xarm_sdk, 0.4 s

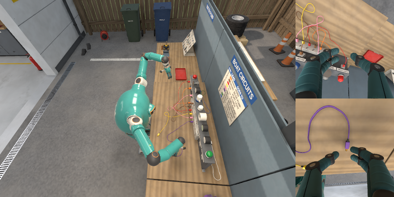R 359 -351 879, -21 -5 -98, 2 -100 4, 28, tips 0 -23 146, 12 22 146, -12 22 147. L 334 372 1152, 21 7 -98, -34 94 0, 28, tips 0 23 145, 12 -22 147, -12 -22 146. Base. Camera 245 -762 2197, -9 62 -78, 100 6 -7
right.set_servo_cartesian([359.5, -350.6, 879.5, 177.5, 12.0, 0.3])
right.set_gripper_position(187)
right.move_thumb(0.0, -23.1, 145.7)
right.move_index(11.5, 21.5, 146.2)
right.move_middle(-11.5, 22.1, 146.9)
left.set_servo_cartesian([334.1, 372.1, 1152.2, -179.7, 12.8, -159.8])
left.set_gripper_position(187)
left.move_thumb(0.0, 23.0, 145.2)
left.move_index(11.5, -21.9, 146.8)
left.move_middle(-11.5, -21.7, 146.3)
base.move(0.0, 0.0, 0.0)

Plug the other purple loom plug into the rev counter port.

right.set_servo_cartesian([351.7, -364.0, 855.1, 177.4, 12.1, -9.3])
right.set_gripper_position(185)
right.move_thumb(0.0, -22.7, 145.6)
right.move_index(11.5, 21.6, 146.1)
right.move_middle(-11.5, 22.2, 146.8)
left.set_servo_cartesian([334.3, 372.2, 1152.0, -179.8, 12.8, -159.8])
left.move_thumb(0.0, 23.1, 145.2)
left.move_index(11.5, -22.5, 146.3)
left.move_middle(-11.5, -21.5, 146.4)
